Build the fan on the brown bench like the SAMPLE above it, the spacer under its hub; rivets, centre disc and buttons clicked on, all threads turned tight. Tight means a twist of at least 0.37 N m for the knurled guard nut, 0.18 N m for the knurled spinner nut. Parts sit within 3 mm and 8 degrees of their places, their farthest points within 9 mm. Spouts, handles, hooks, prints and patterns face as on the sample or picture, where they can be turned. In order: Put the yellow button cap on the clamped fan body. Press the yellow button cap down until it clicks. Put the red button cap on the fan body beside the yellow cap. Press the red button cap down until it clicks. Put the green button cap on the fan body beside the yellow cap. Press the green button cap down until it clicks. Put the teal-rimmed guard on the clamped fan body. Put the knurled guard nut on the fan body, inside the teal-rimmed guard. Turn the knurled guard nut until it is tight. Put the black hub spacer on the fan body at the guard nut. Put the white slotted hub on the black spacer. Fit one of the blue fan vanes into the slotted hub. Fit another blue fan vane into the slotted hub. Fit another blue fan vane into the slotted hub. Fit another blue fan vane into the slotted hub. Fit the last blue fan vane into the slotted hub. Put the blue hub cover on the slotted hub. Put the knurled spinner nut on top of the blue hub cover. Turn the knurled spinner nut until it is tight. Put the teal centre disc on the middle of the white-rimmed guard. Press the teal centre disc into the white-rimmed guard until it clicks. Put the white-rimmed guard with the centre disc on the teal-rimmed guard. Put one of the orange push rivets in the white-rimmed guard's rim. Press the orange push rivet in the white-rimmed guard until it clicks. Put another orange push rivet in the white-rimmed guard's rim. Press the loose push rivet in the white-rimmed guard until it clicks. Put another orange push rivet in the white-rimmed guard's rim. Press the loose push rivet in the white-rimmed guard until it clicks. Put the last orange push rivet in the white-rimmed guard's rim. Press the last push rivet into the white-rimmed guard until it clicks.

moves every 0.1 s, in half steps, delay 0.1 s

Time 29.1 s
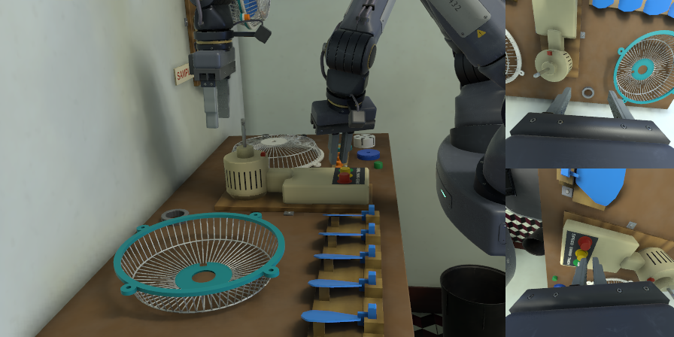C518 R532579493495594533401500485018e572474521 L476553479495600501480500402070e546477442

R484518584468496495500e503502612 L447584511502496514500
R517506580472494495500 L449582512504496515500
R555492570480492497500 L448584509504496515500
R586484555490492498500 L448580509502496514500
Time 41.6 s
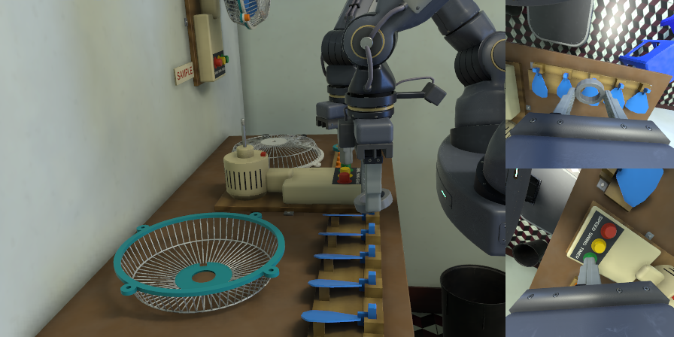C518 R539582502500600500408500460000e577471547 L535573425500600500489500401054e589461407

R498464498500492500500
R495472491500484500500
R490482486500474500500
R487490480500468500500
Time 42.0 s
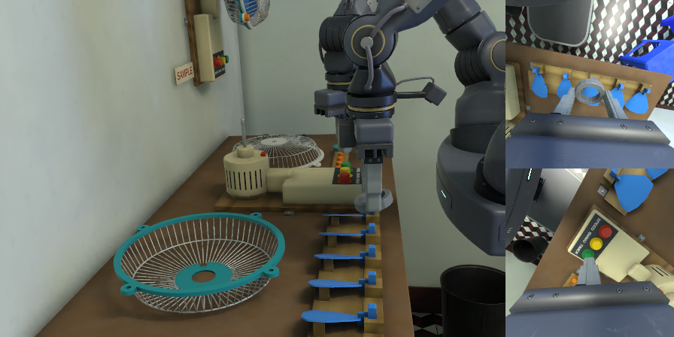C518 R538576501500600500412500452005e579470548 L535573425500600500489500401054e590461407

R486498477500466500500
R484500475500464502500
R484500475500464502500
R486502473500464500500
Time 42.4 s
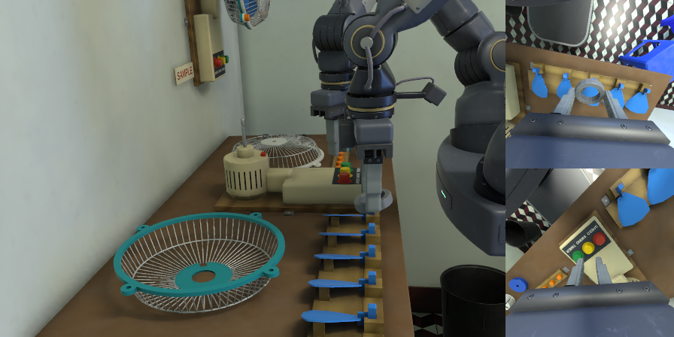C518 R534576495500600500431500428022e574473546 L535573425500600500489500401054e590461407

R486502475500464500500
R486502475500462500500
R484500475500464500500
R484500475500464500500e474520496
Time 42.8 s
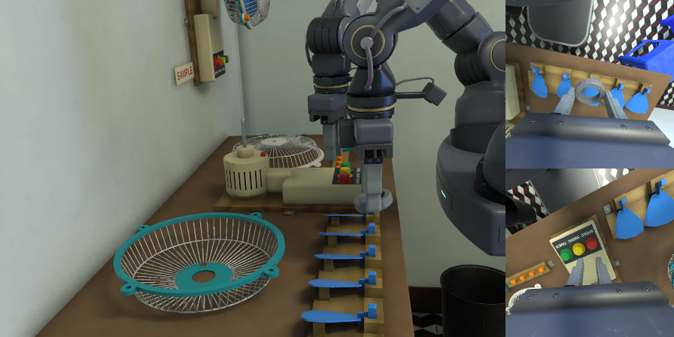C518 R531576490500600500451500413022e570476544 L535573425500600500489500401054e590461407

R486500475500464500500
R486502475500464502500
R486502475500464502500
R484500475500464500500
